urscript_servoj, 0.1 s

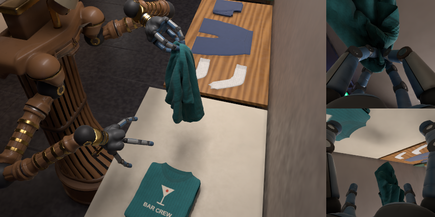R joints 97 71 -72 134 103 -73 -54, 526 -340 1082, 42 57 -71, -12 81 58, 195, tips 0 -110 179, 109 0 179, 0 109 179, -109 0 179. L joints 29 104 -52 121 54 -91 -3, 671 -48 1450, 88 -34 -34, 22 92 -34, 12, tips 0 11 178, 15 -2 177, 2 -20 178, -16 -1 178. Torso joints 261. Base. Camera 888 -1068 2131, -19 67 -72, 96 28 0
servoj([1.6852, 1.2446, -1.2572, 2.3313, 1.7908, -1.2731, -0.9476]) # right
rq_move(0) # right
set_thumb([0.000, -0.110, 0.179]) # right
set_index([0.109, 0.000, 0.179]) # right
set_middle([0.000, 0.109, 0.179]) # right
set_ring([-0.109, 0.000, 0.179]) # right
servoj([0.5019, 1.8068, -0.9158, 2.1096, 0.9473, -1.5920, -0.0478]) # left
rq_move(239) # left
set_thumb([0.000, 0.011, 0.178]) # left
set_index([0.015, -0.002, 0.177]) # left
set_middle([0.002, -0.020, 0.178]) # left
set_ring([-0.016, -0.001, 0.178]) # left
set_torso([0.261])
set_base([0.000, 0.000, 0.0000])

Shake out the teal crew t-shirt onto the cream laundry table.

servoj([1.7064, 1.1828, -1.2745, 2.3535, 1.7744, -1.2391, -0.9638]) # right
servoj([0.5024, 1.8057, -0.9171, 2.1121, 0.9436, -1.5911, -0.0461]) # left
rq_move(255) # left
set_thumb([0.000, -0.013, 0.161]) # left
set_index([-0.020, 0.000, 0.153]) # left
set_middle([0.000, 0.013, 0.155]) # left
set_ring([0.020, 0.000, 0.152]) # left
set_base([0.000, 0.000, 0.0001])
